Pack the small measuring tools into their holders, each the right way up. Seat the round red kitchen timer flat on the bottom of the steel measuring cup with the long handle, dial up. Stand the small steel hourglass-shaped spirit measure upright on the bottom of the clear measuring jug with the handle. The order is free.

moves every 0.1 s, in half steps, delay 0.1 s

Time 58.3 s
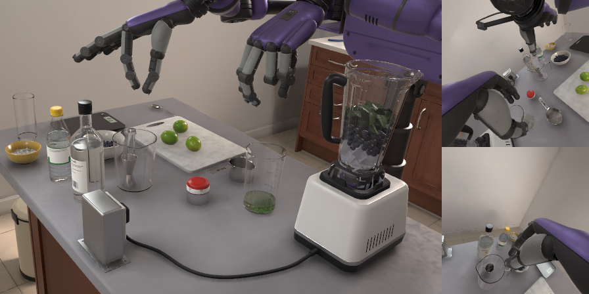C526 R455601558490597477401492511094t533559722i536591717m508768678r470753670l433716648e521564691 L539599545502600500581498559081t526474718i541367719m511365719r483430615l462432605e676551516

R511496607504484492500t500499500e464532583 L414530463498508507500m500502500r500500501
R509498607504482492500t500502499e467524586 L413536459498506507500t500496500i500501500m500501500r500500501l501500500
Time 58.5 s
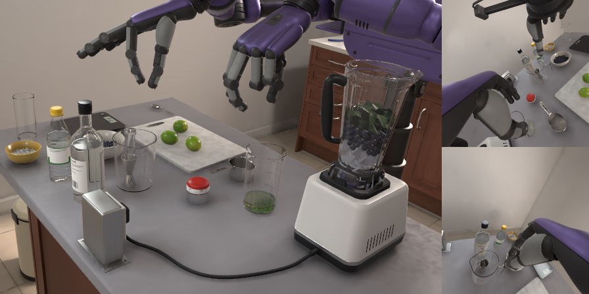C526 R457600569491597476400492505096t533557723i536591717m508768678r470753670l433716648e516570703 L530602541503600501583497556077t526472717i541369719m511367719r483430615l463431604e671552519

R510496605506482492500e474520588 L415542458497504510500t500499500i500499500m500500501
R511496609507482491500t500499500e479512584 L420546461496504512500m500500501
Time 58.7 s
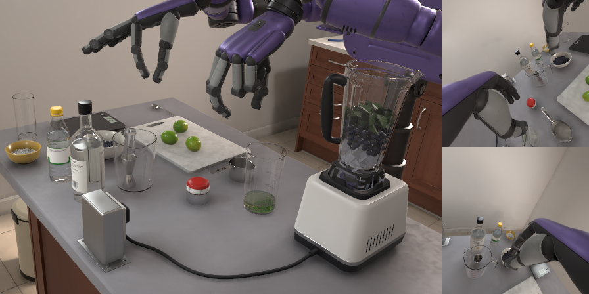C526 R458600580492596475400491498096t533557723i536591717m508768678r470753670l433716648e511573717 L520606537505600502585495553075t526469718i541368719m511367719r483430616l463432605e664554524

R511492609507482491500 L428558466494504513500
R511494609506482492500 L441572472494502513500m500500499
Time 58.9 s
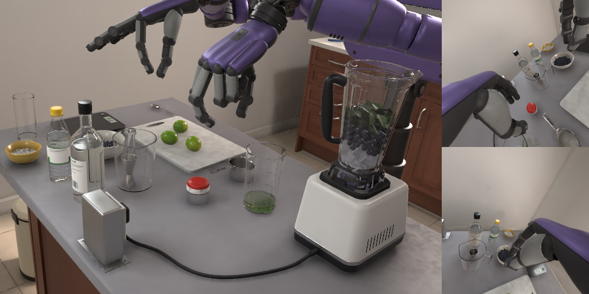C526 R460599592494597475401491492095t533558722i536591717m508768678r470753670l433716648e507575730 L510612532506600503586494550075t526469718i541368719m511367720r483430616l463431604e658556530

R511494607506482492500 L457588479494502513500
R511496609506482492500 L471594485
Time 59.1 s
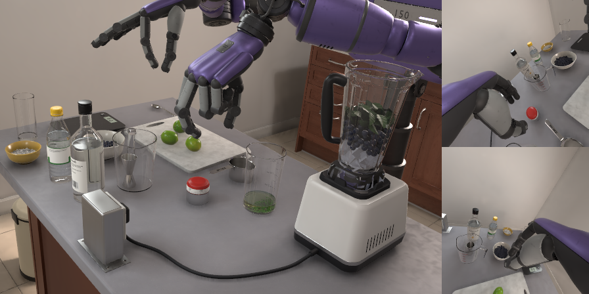C526 R461599604496597475402492485096t533557723i536591717m508768678r470753670l433716648e506577743 L503619529505600503587494548075t526469718i541367719m511367720r483430616l463431604e653559535

R513492608504482494500e501502591 L487590494e492558513
R513494606504484494500e506508581 L499574498
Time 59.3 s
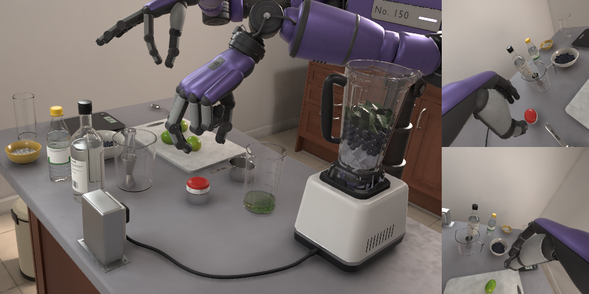C526 R462598615498597475403493478097t533557723i536591717m508768678r470753670l433716648e506578756 L499630527504600502588495547075t526469718i541367719m511367719r483430616l463431604e651565537

R511492596504486494500e508514565 L503550503
R509496579504488494500 L505534502
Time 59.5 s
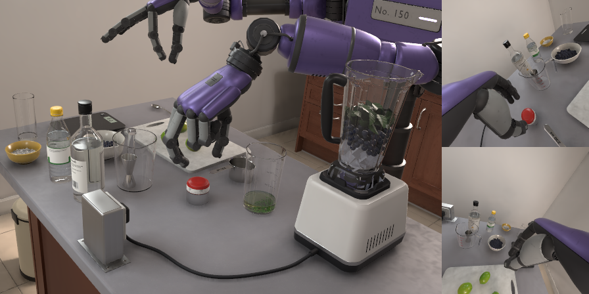C526 R464598627500597476404492472097t533557723i536591717m508768678r470753670l433716648e507578769 L499639527503600501588497548076t526469718i541367719m511367719r483430616l463431604e652569537

R506496557502490495500 L504516499
R505498538
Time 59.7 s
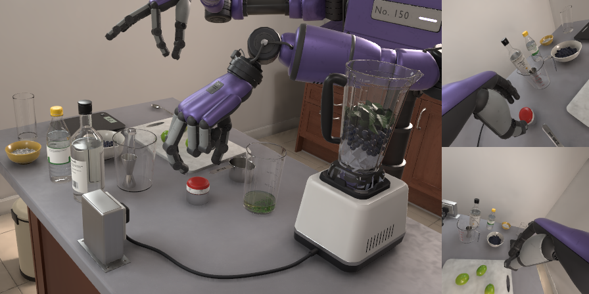C526 R465597635501597476406493467097t533557723i536591717m508768678r470753670l433716648e508579778 L499643527501600500588499548076t526469718i541367719m511367719r483430616l463431604e653572536

R503498520503498497500
R502498506
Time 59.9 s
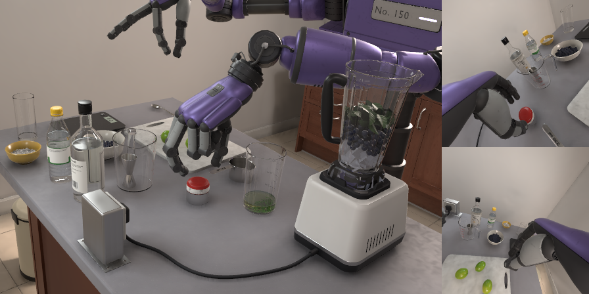C526 R466597640503597476407494465097t533557723i536591717m508768678r470753670l433716648e509579783 L498643526500600500588500548076t526469718i541367719m511367719r483430616l463431604e653572535

hold
hold
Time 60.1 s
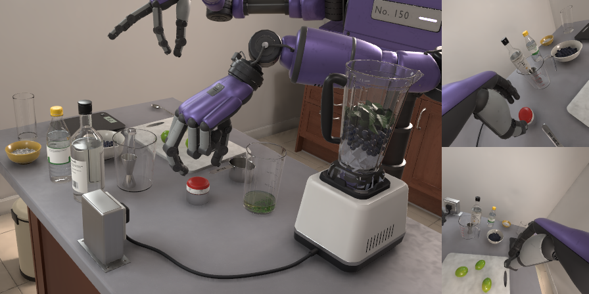C526 R466597641504597476407495464097t533557723i536591717m508768678r470753670l433716648e509579783 L498643527500600500588500548076t526469718i541367719m511367719r483430616l463431604e653572535

hold
hold
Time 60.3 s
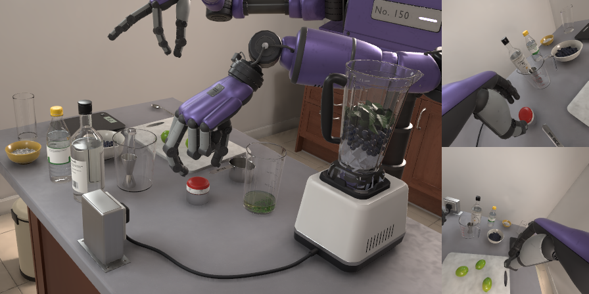C526 R466597640504597477407495464097t533557723i536591717m508768678r470753670l433716648e509579782 L498644526500600500588500548076t526469718i541367719m511367719r483430616l463431604e654572535

L504494505
R501498504 L506494504
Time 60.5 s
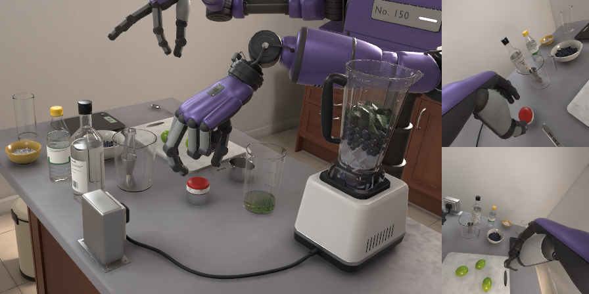C526 R466597640504597477407495464097t533557723i536591717m508768678r470753670l433716648e509579782 L499643527500600500588500548076t526469718i541367719m511367719r483430616l463431604e654572535

hold
L503496503
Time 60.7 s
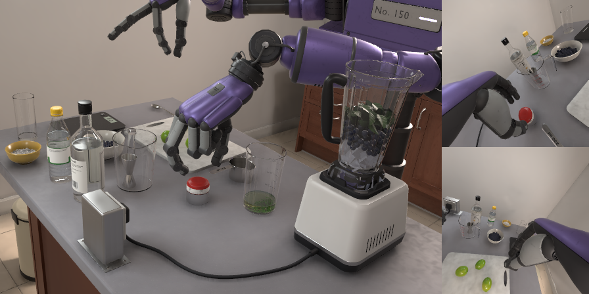C526 R466597640504597477407495464097t533557723i536591717m508768678r470753670l433716648e509579782 L499643527500600500587500548076t526469718i541367719m511367719r483430616l463431604e654572535

R503496501
hold
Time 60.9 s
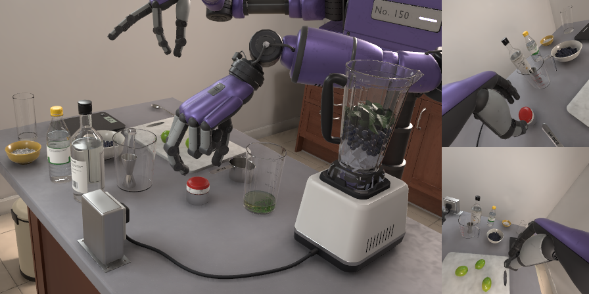C526 R466597641504597477407495464097t533557723i536591717m508768678r470753670l433716648e509579783 L499643527500600500587500548076t526469718i541367719m511367719r483430616l463431604e654572535

L503504503t500499500
L503516503t500495500i500502500m500502500r500500499l500500499
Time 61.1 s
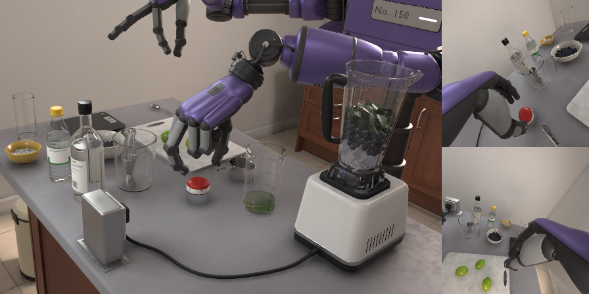C526 R466597640504597477407495464097t533557723i536591717m508768678r470753670l433716648e509579783 L499643527500600500588500548076t526469718i541367719m511367719r483430616l463431604e654572535

L503528503t500498500r499500500l500500501
L503534501t500496500i500502500l500501500
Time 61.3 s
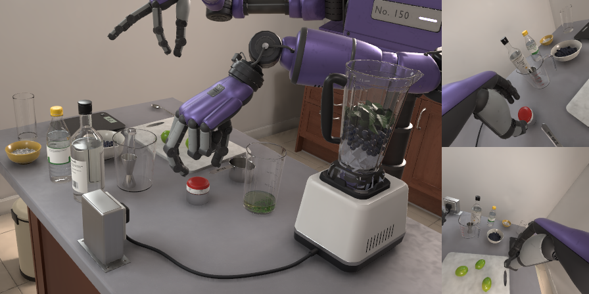C526 R466597641504597477407495464097t533557723i536591717m508768678r470753670l433716648e509579783 L499645527500600500588500548074t526468718i541368719m511367719r483430615l463431604e654573535

L503534501t501490498i500505499m500505499r500499496l500499497
L503532503t500499500i500501500m500500501r501500500l501500500
